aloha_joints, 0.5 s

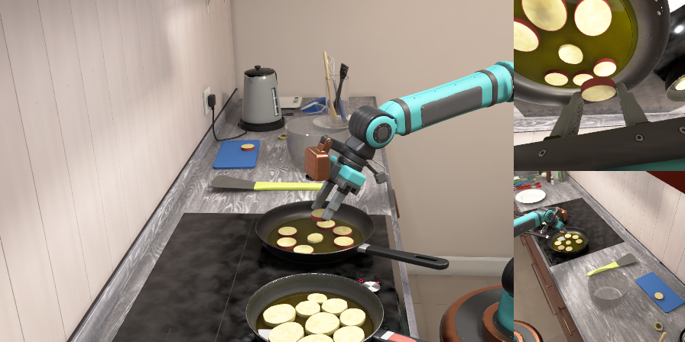R joints -1 -4 102 -3 48 5, 744 6 103, 56 -3 -83, 4 100 -1, 46. Camera 1311 1169 717, -31 -88 -37, -93 35 -5
[-0.022, -0.065, 1.775, -0.055, 0.836, 0.079, 0.42]

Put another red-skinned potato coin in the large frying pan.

[-0.068, -0.049, 1.860, -0.036, 0.735, 0.062, 0.40]
